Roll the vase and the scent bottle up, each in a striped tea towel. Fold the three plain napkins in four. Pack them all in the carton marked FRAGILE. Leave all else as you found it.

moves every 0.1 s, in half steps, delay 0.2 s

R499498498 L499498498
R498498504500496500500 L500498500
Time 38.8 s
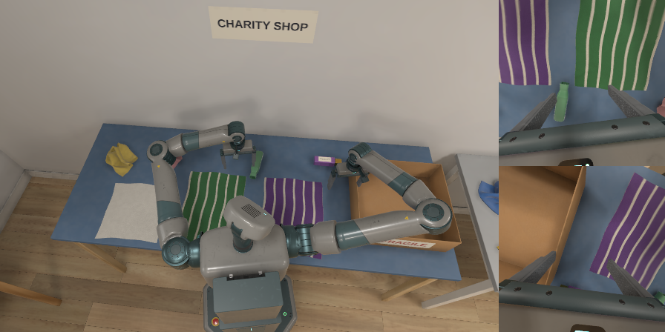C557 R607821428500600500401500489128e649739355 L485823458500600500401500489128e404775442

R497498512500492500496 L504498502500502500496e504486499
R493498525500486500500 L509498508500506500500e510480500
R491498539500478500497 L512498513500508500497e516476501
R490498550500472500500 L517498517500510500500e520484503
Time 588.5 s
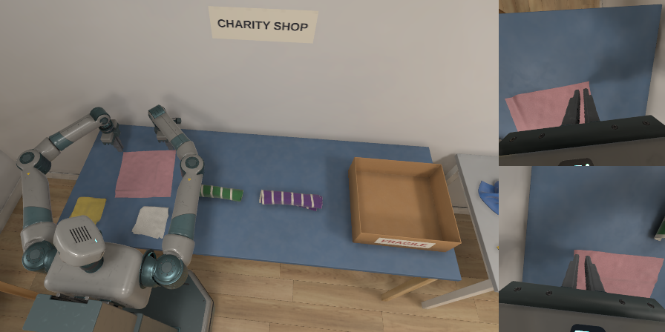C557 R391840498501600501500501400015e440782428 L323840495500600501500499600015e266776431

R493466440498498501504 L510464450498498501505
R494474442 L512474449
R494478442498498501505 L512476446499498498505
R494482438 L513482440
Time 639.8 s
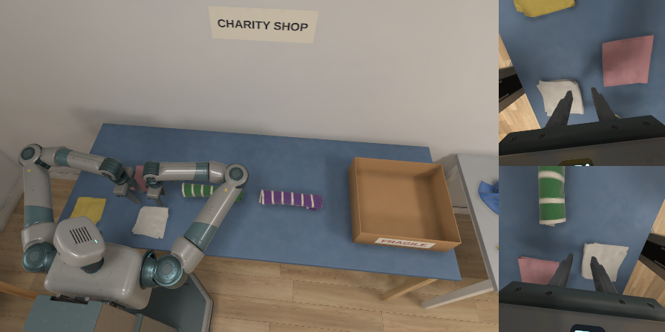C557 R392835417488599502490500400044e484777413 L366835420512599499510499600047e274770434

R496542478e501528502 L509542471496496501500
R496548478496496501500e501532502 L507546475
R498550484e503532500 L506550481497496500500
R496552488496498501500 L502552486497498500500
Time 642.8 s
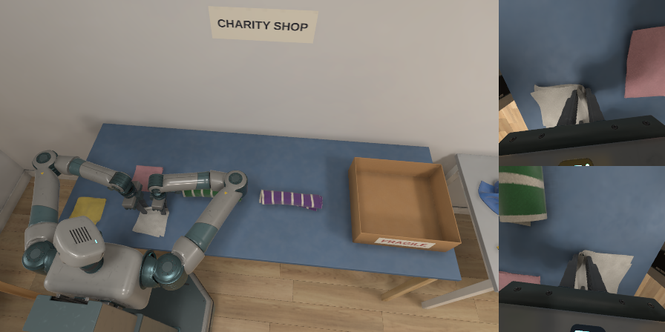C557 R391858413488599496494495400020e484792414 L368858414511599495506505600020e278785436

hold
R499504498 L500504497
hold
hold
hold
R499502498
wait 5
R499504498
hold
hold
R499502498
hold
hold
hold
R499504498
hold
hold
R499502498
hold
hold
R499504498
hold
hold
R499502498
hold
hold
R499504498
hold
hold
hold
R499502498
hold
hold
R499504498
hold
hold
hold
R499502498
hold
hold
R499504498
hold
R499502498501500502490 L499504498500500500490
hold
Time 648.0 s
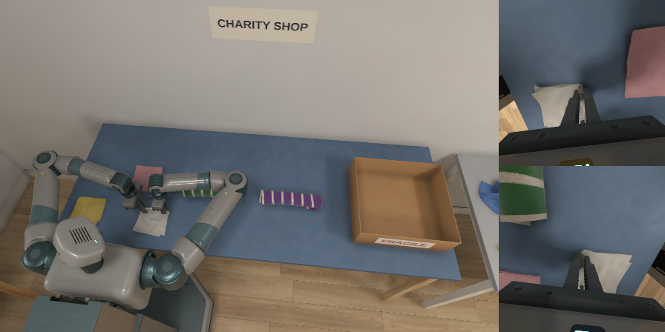C557 R391857413487599496494495400011e484792414 L368858414511599494506505600011e278785436

L499504498
hold
R500504497
R500504497499500498500
R500504497499500498490
hold
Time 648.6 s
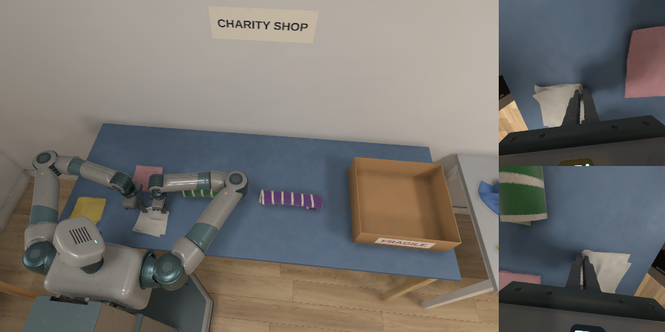C557 R391857413487599496494495400006e484792413 L368858414511599494506505600008e278785436

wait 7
R500500497 L499500496502500499500
R500494497502500499500 L499494496
R501484494 L498486494504500499500
R500476493504500499500 L498476494
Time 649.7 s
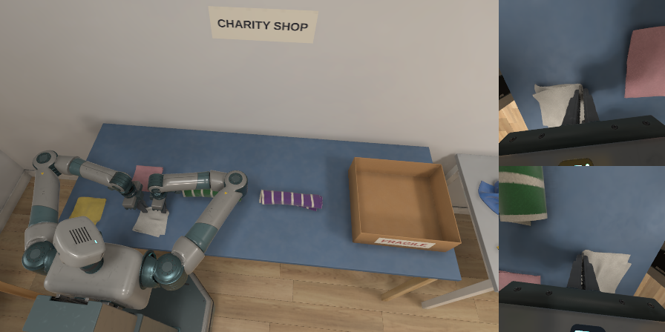C557 R391857413487599496494495400003e484792414 L368858414511599494506505600008e278785436

R500470493 L500468493504498499500
R500468493504500499500 L500464493504500499500
R500466493504500499500 L501466494504500499500
R498468494504500499500 L499470496504500499500
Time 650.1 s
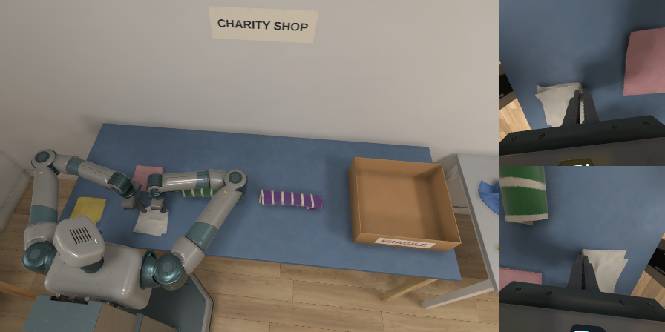C557 R391853412488599498494497400003e484788414 L368853413512599497506502600008e278782436

R499474496 L499476496
R499482496 L499482496
L499488496
hold
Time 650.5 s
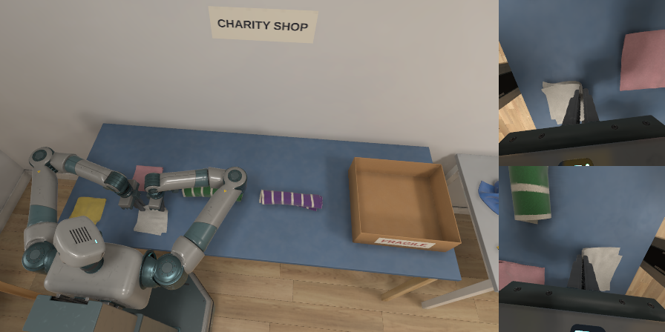C557 R391848411488599500494500400003e483784414 L368848412512599499506500600008e278778436

hold
hold
R499490498 L502492499
R500482497503500500500 L502482499
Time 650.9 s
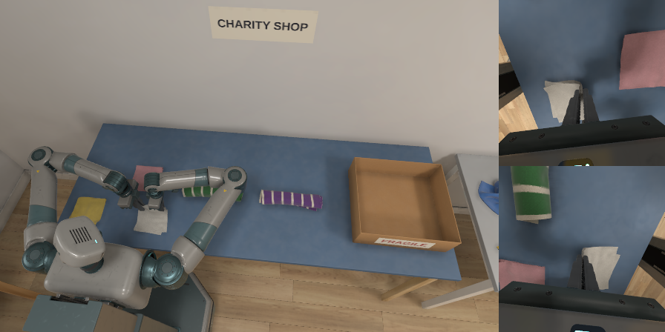C557 R391847411488599500494499400003e483784414 L367847412512599499506500600008e278778436

R500470497 L499470498
R500462497 L499462498
R499454498 L499454498500502500500
R499450498500502500500 L500450500
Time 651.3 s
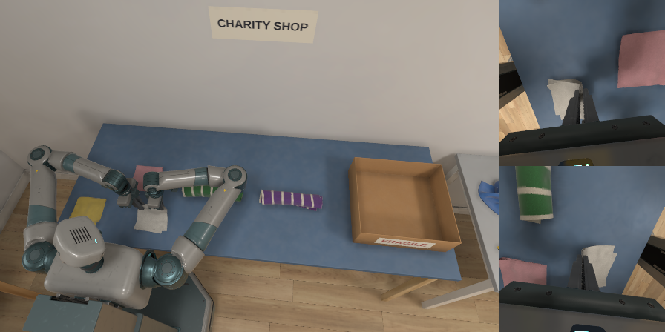C557 R391843411488599502494501400003e483781414 L368843412512599499506500600008e278775436

R499446498 L500448500500502500500
R500448497 L500448500
R499446498500502500500 L501446502501502502500
R499448498 L501446502
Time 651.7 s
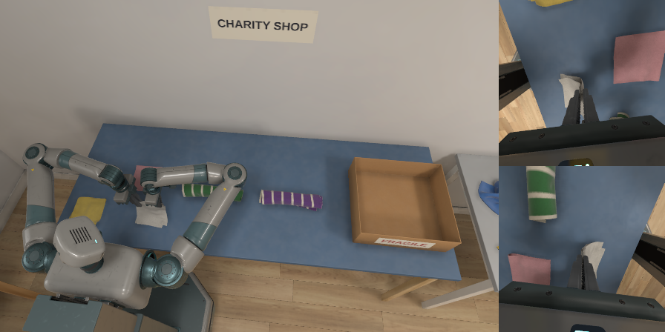C557 R391834411488599502493501400003e483775414 L368834413513599499507500600008e278769435

R498446501 L501446502500502500500
R501448502500502500500 L501448502500502500500
R500450503 L501450504
R500454503 L500454503500502500500e497474492
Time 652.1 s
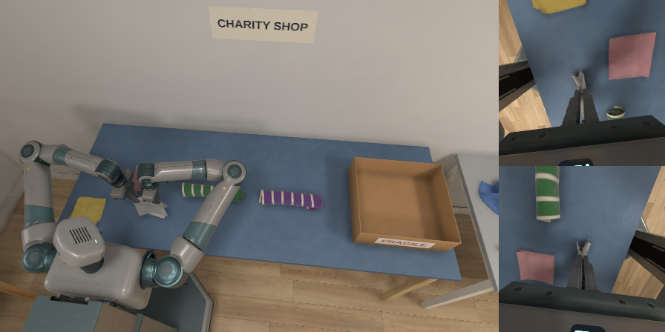C557 R391824411488599502492501400003e483768413 L368824413512599499508500600008e278763433

R500462503 L500462503e497478492
R500472500 L500472503e498484494
R500484500 L500484500
hold
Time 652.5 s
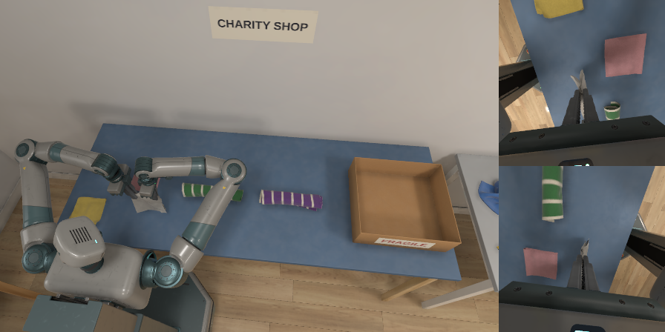C557 R391817412488599502491501400003e482764412 L368817414512599499509500600008e277758432

hold
hold
hold
hold
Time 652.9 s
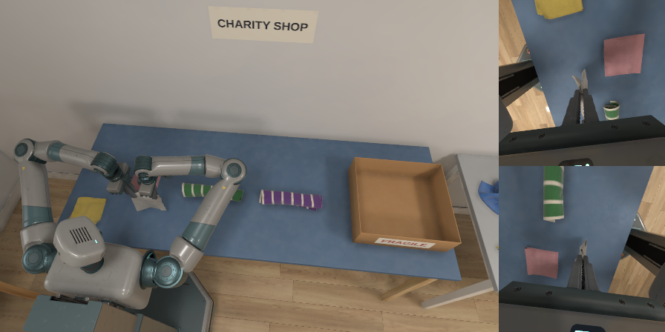C557 R391816412488599502491501400003e482764412 L368816414512599499509500600008e277757432

hold
hold
hold
hold
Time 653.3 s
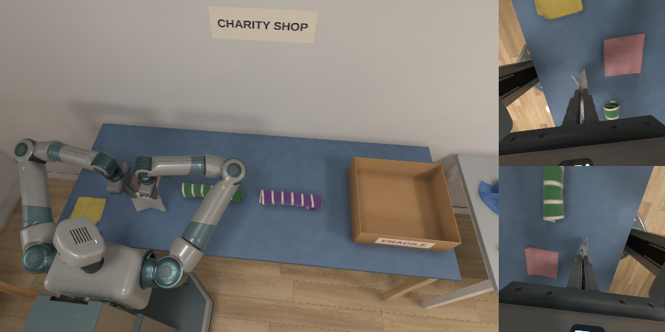C557 R391816412488599502491501400003e482764412 L368816414512599499509500600008e277757432

hold
hold
hold
hold
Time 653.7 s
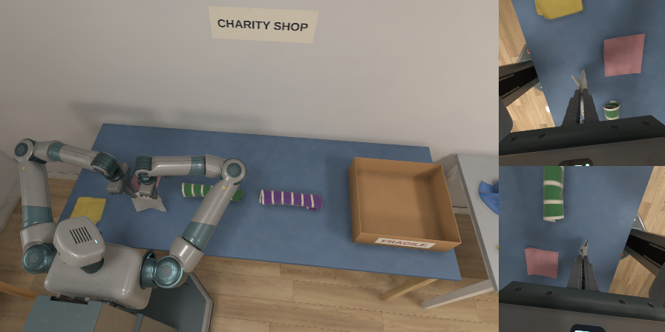C557 R391816412488599502491501400003e482764412 L368816414512599499509500600008e277757432

B500498500
B499495500
B498491500
B498487500
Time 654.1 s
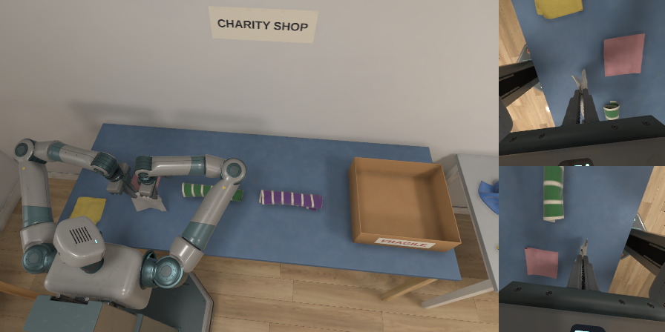C557 R391816412488599502491501400003e483764412 L368816414512599499509500600008e278758432

B498482500
B497478500
B496475500
B495472500
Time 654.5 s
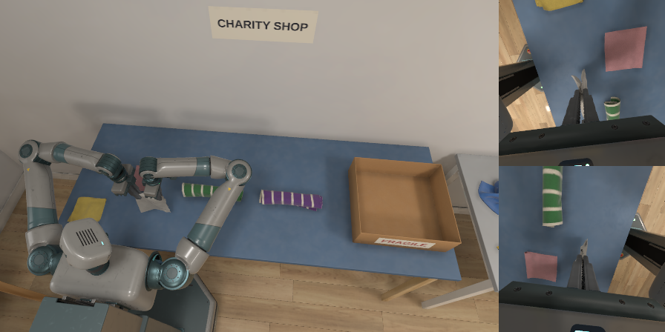C557 R399816410488599502491501400003e490764410 L376817412512599499509500600008e285758430

L500498497 B495468500
B494464500
B494460500
B493457500
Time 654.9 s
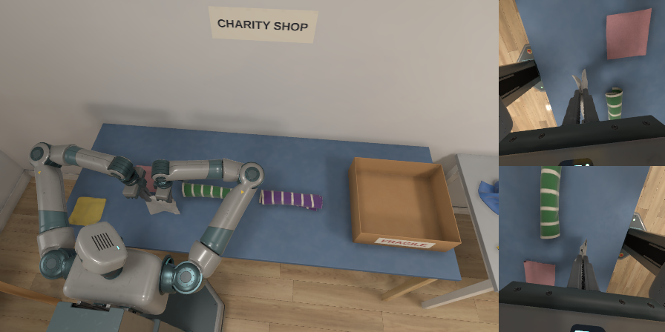C557 R412816406488599502491501400003e504764406 L389816409512599499509500600008e299757426

B493454500
B492451500
B492448500
B491445500
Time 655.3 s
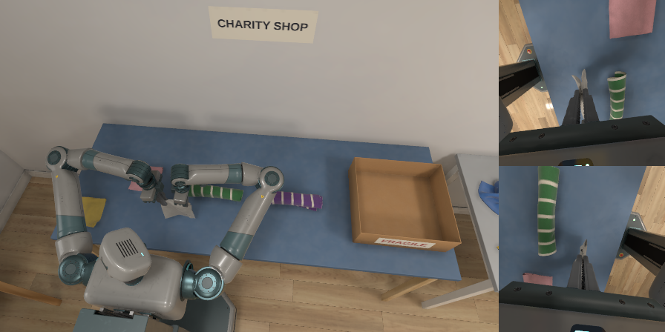C557 R432816401488599502491501400003e524764401 L409816404512599499509500600008e319758421

B491443500
B490440500
B490438500
B490436500
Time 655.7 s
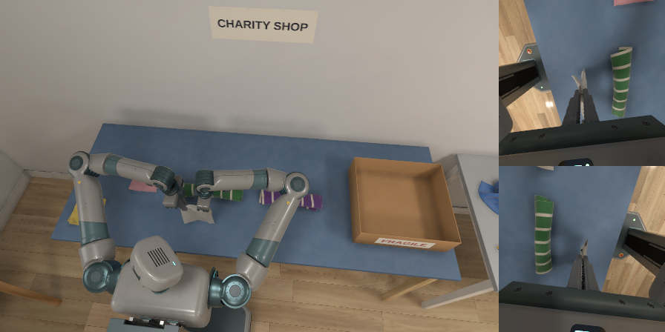C557 R457816395488599502491501400003e548764395 L434816397512599499509500600008e343758415

B490434500
B489432500
B489430500
B489429500
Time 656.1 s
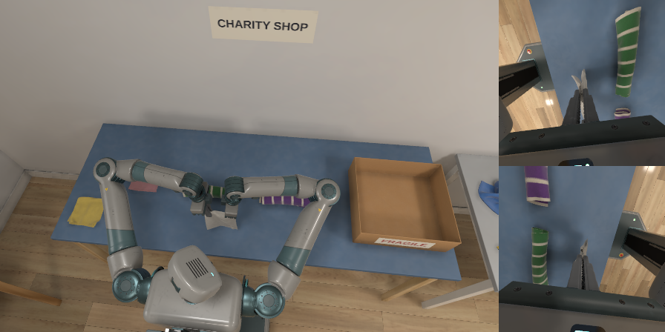C557 R485816388488599502491501400003e577764387 L462817390512599499509500600008e372758407

B489428500
B488427500
B488426500
B488426500
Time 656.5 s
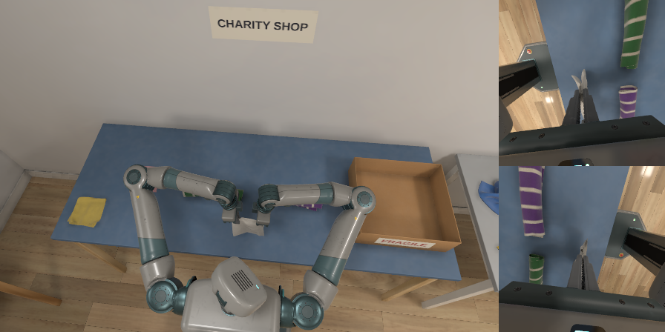C557 R512816380488599502491501400003e600764381 L489816383512599499509500600008e395758401

B488426500
B488426500
B489426500
B489427500
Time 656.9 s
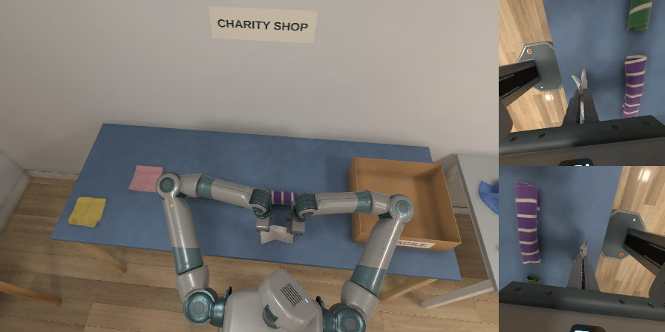C557 R548816371488599502491501400003e640764371 L525816373512599499509500600008e435758390

B488427500
B488428500
B489429500
B489430500
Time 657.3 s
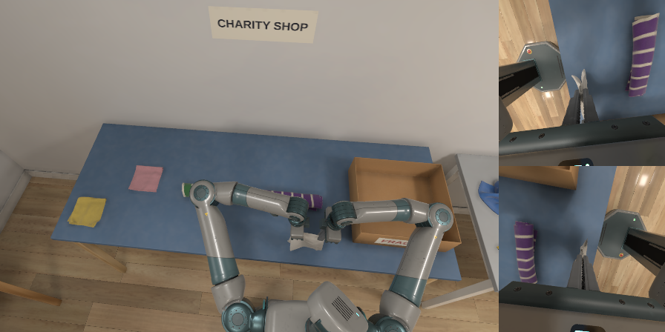C557 R580816363488599502491501400003e671764362 L557817365512599499509500600008e466758382

B489432500
B490434500
B490435500
B490437500
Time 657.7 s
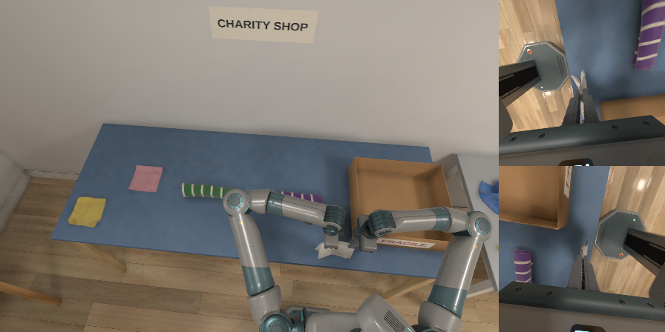C557 R606816356488599502491501400003e694764356 L583816358512599499509500600008e489758376

B490440500
B491442500
B491445500
B492448500
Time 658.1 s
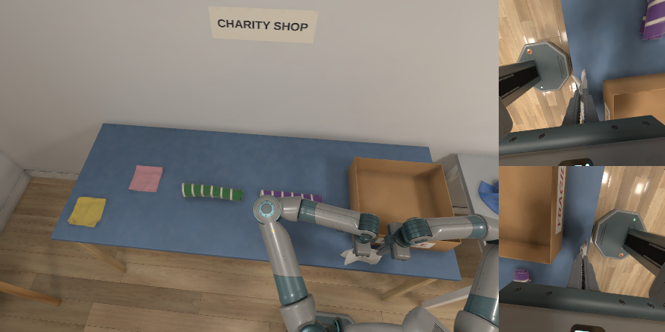C557 R633816349488599502491501400003e721764349 L610816351512599499509500600008e516758369

B492450500
B493453500
B493457500
B494460500
